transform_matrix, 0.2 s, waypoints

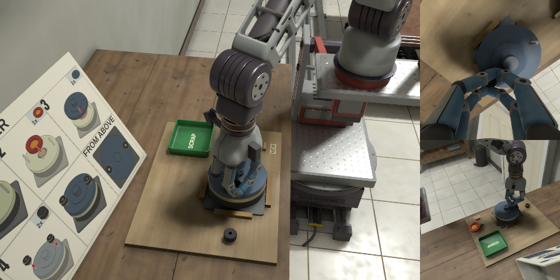R 835 -318 90, 0 1 -100, -75 66 1, 0, tips 19 4 141, 18 9 147, -18 1 143, -18 -7 146. Base. Camera 1399 -283 720, -73 -11 -67, -15 99 0
matrix: -0.658 -0.753 -0.003 0.835 -0.753 0.658 0.006 -0.318 -0.002 0.006 -1.000 0.090; gripper: 0.000; thumb: 0.019 0.004 0.141; index: 0.018 0.009 0.147; middle: -0.018 0.001 0.143; ring: -0.018 -0.007 0.146
base: 0.000 0.000 0.000

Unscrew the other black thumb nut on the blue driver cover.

matrix: -0.744 -0.669 -0.002 0.835 -0.669 0.744 0.006 -0.319 -0.002 0.006 -1.000 0.089; thumb: 0.018 -0.010 0.146; index: 0.018 0.008 0.144; middle: -0.018 0.009 0.145; ring: -0.018 -0.008 0.145
